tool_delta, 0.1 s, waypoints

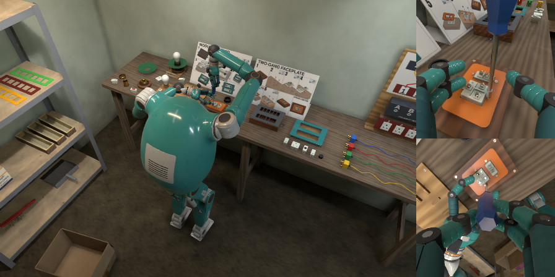R 30 1125 1512, -1 100 2, 43 2 -90, 12, tips 0 -15 145, 12 17 146, -12 12 146. L 24 1257 1521, 94 33 -11, -12 1 -99, 50, tips 0 34 145, 12 -33 147, -12 -33 147. Base. Camera 2171, 0 73 68, 100 0 0

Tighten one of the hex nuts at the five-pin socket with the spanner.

R500500501500500500488t500517492i500483493m500489495 L500500500500501500501t500501500i500500500m500500500 B500500500
